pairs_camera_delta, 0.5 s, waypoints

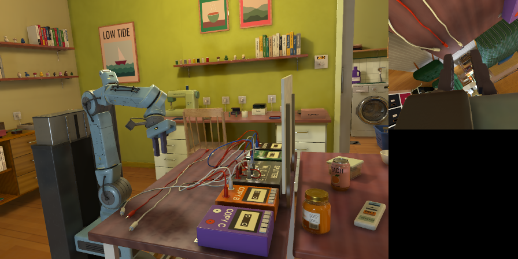R -118 73 930, 13 93 -34, 74 -32 -59, 24. Base. Camera 392, -7 -98 -19

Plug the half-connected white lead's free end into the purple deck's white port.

position x=-101 y=+70 z=-36 rotation rx=-12.3 ry=-28.2 rz=+14.4
